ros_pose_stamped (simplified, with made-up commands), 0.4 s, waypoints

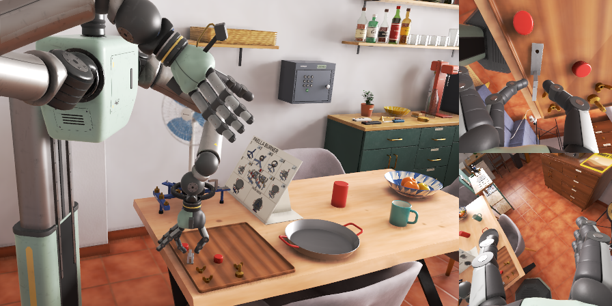R 496 -412 641, 79 9 -60, -4 -98 -19, 126, tips 0 -75 145, 23 74 147, 0 74 147, -23 74 147. L 331 76 61, 0 0 -100, 99 14 0, 24, tips 0 22 145, 23 -103 129, 0 -20 147, -23 -102 129. Base. Camera 538 -1171 789, -7 95 -29, 99 10 6
right_pose: {position: {x: 0.4964, y: -0.4121, z: 0.6413}, orientation: {x: -0.893, y: 0.060, z: -0.438, w: 0.079}}
right_gripper: {position: 0.1261}
right_thumb: {thumb_x: 0.0000, thumb_y: -0.0753, thumb_z: 0.1451}
right_index: {index_x: 0.0230, index_y: 0.0736, index_z: 0.1467}
right_middle: {middle_x: 0.0000, middle_y: 0.0736, middle_z: 0.1467}
right_ring: {ring_x: -0.0230, ring_y: 0.0736, ring_z: 0.1467}
left_pose: {position: {x: 0.3312, y: 0.0762, z: 0.0612}, orientation: {x: 0.656, y: 0.755, z: 0.000, w: 0.003}}
left_gripper: {position: 0.0243}
left_thumb: {thumb_x: 0.0000, thumb_y: 0.0215, thumb_z: 0.1448}
left_index: {index_x: 0.0230, index_y: -0.1026, index_z: 0.1292}
left_middle: {middle_x: 0.0000, middle_y: -0.0205, middle_z: 0.1467}
left_ring: {ring_x: -0.0230, ring_y: -0.1023, ring_z: 0.1293}
base: {forward: 0.0000, left: 0.0000, turn_left: 0.000}

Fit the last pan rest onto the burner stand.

right_pose: {position: {x: 0.4964, y: -0.4125, z: 0.6412}, orientation: {x: -0.893, y: 0.060, z: -0.439, w: 0.079}}
left_pose: {position: {x: 0.3309, y: 0.0763, z: 0.0522}, orientation: {x: 0.656, y: 0.755, z: 0.000, w: 0.003}}
left_gripper: {position: 0.0133}
left_thumb: {thumb_x: 0.0000, thumb_y: 0.0165, thumb_z: 0.1448}
left_index: {index_x: 0.0230, index_y: -0.1022, index_z: 0.1296}
left_middle: {middle_x: 0.0000, middle_y: -0.0153, middle_z: 0.1467}
left_ring: {ring_x: -0.0230, ring_y: -0.1020, ring_z: 0.1296}
